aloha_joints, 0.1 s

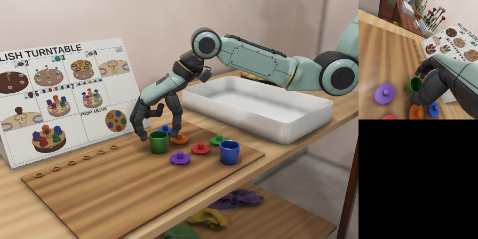R joints -47 26 84 2 -73 -3, 519 504 862, 0 0 -100, 65 76 0, 61, tips 19 16 149, 31 96 150, 8 96 150, -13 49 80. Torso joints 645. Base. Camera -123 1044 1245, 67 -64 -38, -69 -72 -1
[-0.816, 0.457, 1.461, 0.031, -1.276, -0.051, 0.53, 0.019, 0.016, 0.149, 0.031, 0.096, 0.150, 0.008, 0.096, 0.150, -0.013, 0.049, 0.080, 0.645, 0.000, 0.000, 0.000]

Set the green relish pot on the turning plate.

[-0.817, 0.449, 1.448, 0.031, -1.254, -0.051, 0.53, 0.019, 0.016, 0.149, 0.031, 0.096, 0.150, 0.008, 0.096, 0.150, -0.013, 0.048, 0.079, 0.645, 0.000, 0.000, 0.000]
